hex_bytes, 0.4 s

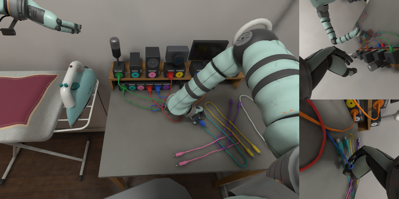R 256 589 330, 39 84 -37, 76 -7 64, 0, tips 14 30 91, 16 44 92, 5 37 60. L -236 227 464, 45 53 72, -85 0 53, 20, tips 13 -23 105, 18 -55 105, 4 -56 105. Base. Head -19 46. Camera 607, 3 79 61, 100 -3 0

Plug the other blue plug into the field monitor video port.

75C8146FB800800800FFA8008008008008008008028027C88007FE7FC800800800BF5800800800800800800800800800800800800800800
